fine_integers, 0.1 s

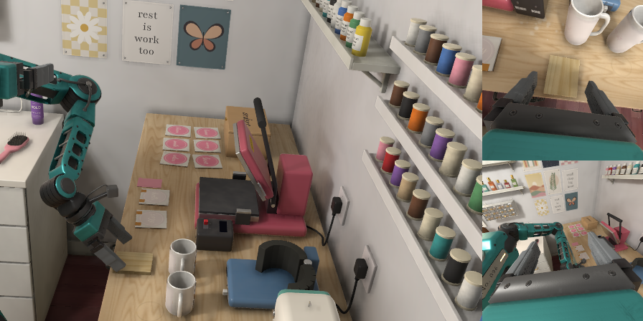R 334 -58 530, 5 98 -20, 100 -4 6, 94. L 468 122 39, 67 7 -74, 11 -99 0, 94. Camera 727 -907 869, -1 88 -47, 99 7 11
33439,-5768,52976,-13650,-13719,-11820,9400,46788,12218,3920,-28926,-1544,-11123,9400

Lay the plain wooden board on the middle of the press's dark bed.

33445,-5762,52963,-13649,-13717,-11818,9400,46790,12243,3934,-28929,-1545,-11112,9400
